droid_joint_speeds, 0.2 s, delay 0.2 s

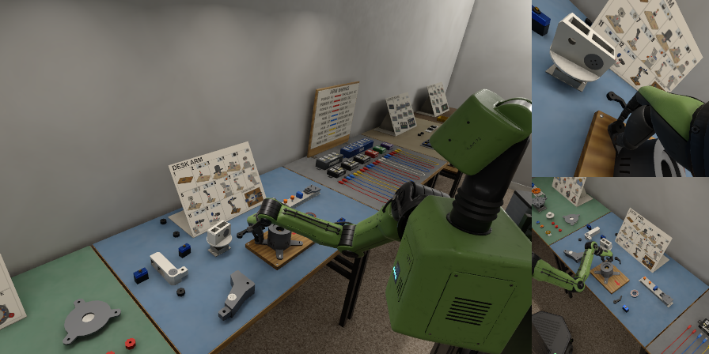R joints 14 34 94 -89 41, 496 -461 42, -15 -14 -98, 67 -74 0, 11, tips 13 29 124, 15 66 126, 7 44 72, -10 41 64. Torso joints 700. Base. Camera 322 517 826, 14 -88 -46, -98 -19 6

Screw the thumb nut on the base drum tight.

[0.00, 0.00, 0.00, 0.00, 0.00, 0.88, -0.050, 0.024, 0.000, 0.052, -0.024, 0.000, 0.000, 0.000, 0.000, 0.000, 0.000, 0.000, 0.000, 0.000, 0.000, 0.00]
